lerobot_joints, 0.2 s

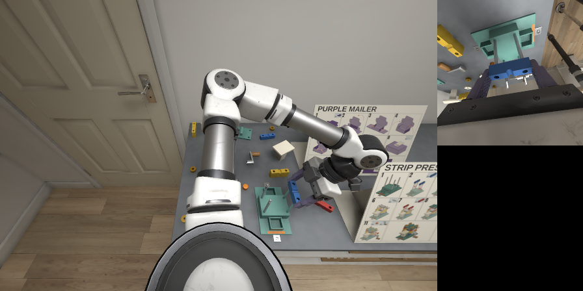R joints -4 103 101 118 72 99 -20, 491 -243 148, -3 46 -89, -100 1 4, 75. Torso joints 684. Base. Head 0 50. Camera 247 0 671, 64 0 -77, 0 -100 0
{"j1.pos": -4.4, "j2.pos": 102.7, "j3.pos": 100.6, "j4.pos": 118.0, "j5.pos": 71.9, "j6.pos": 99.5, "j7.pos": -19.5, "grip.pos": 68, "t1.pos": 684.2, "forward.pos": 0.0, "left.pos": 0.0, "turn_left.pos": 0.0, "pan.pos": 0.1, "tilt.pos": 50.1}

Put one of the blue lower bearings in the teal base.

{"j1.pos": -4.2, "j2.pos": 102.2, "j3.pos": 101.2, "j4.pos": 117.9, "j5.pos": 72.8, "j6.pos": 98.9, "j7.pos": -19.5, "grip.pos": 59, "t1.pos": 684.2, "forward.pos": 0.1, "left.pos": 0.0, "turn_left.pos": 0.0, "pan.pos": 0.1, "tilt.pos": 50.0}
